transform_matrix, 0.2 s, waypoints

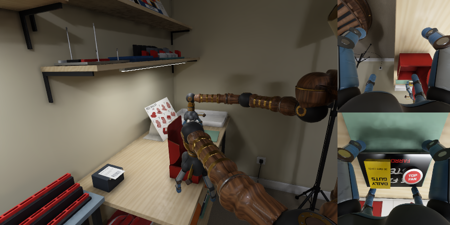R 661 -787 831, 0 0 -100, 86 51 0, 184, tips 0 -102 179, 102 0 179, 0 102 179, -102 0 179. L 629 -23 917, -11 -36 -93, 87 42 -26, 184, tips 0 102 179, 102 0 179, 0 -101 179, -102 0 179. Base. Camera 664 695 1439, 12 -95 -29, -99 -11 -4
right matrix: -0.513 0.858 -0.005 0.661 0.858 0.513 0.002 -0.787 0.004 -0.003 -1.000 0.831; gripper: 0.184; thumb: 0.000 -0.102 0.179; index: 0.102 0.000 0.179; middle: 0.000 0.102 0.179; ring: -0.102 0.000 0.179
left matrix: -0.487 0.867 -0.107 0.629 0.832 0.423 -0.360 -0.023 -0.267 -0.264 -0.927 0.917; gripper: 0.184; thumb: 0.000 0.102 0.179; index: 0.102 0.000 0.179; middle: 0.000 -0.101 0.179; ring: -0.102 0.000 0.179
base: 0.000 0.000 0.000

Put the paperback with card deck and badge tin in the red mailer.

right matrix: -0.506 0.862 -0.004 0.660 0.862 0.506 0.002 -0.787 0.004 -0.003 -1.000 0.828; gripper: 0.185; middle: 0.000 0.103 0.179
left matrix: -0.488 0.866 -0.104 0.628 0.830 0.425 -0.361 -0.022 -0.269 -0.262 -0.927 0.917; middle: 0.000 -0.102 0.179
base: 0.000 -0.001 0.000
